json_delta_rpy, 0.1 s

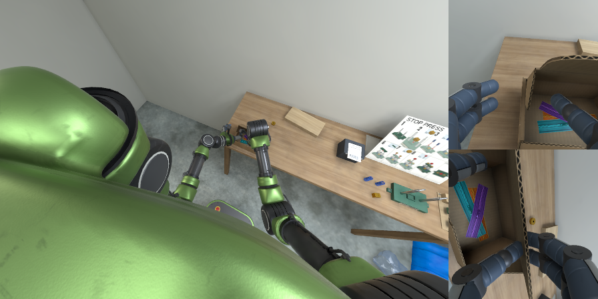R 575 80 198, 74 2 -67, 67 1 74, 0, tips 0 -7 145, 12 7 146, -12 7 147. L 562 219 151, 90 3 -44, 2 -100 -1, 61, tips 0 41 146, 12 -37 147, -12 -37 147. Base. Camera 87 31 919, 38 21 -90, 48 -88 0

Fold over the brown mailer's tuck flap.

{"left": {"position": {"x": 0.9, "y": 13.6, "z": 5.7}, "rotation": {"roll": -0.2, "pitch": 0.2, "yaw": -0.3}, "grip": 0.82, "thumb": {"thumb_x": 0.0, "thumb_y": 2.3, "thumb_z": 0.3}, "index": {"index_x": 0.0, "index_y": -3.0, "index_z": -0.1}, "middle": {"middle_x": 0.0, "middle_y": -2.8, "middle_z": 0.2}}}
